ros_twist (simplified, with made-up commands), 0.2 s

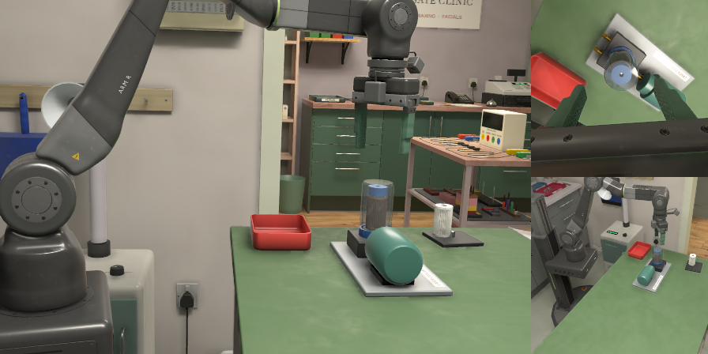R 652 -42 209, 0 0 -100, 51 -86 0, 82. Camera 136 -1023 352, 28 94 -19, 96 -28 3

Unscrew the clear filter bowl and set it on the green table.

twist: {linear: {x: -0.007, y: -0.009, z: -0.117}, angular: {x: 0.00, y: 0.00, z: -0.51}}
gripper: {position: 0.082}
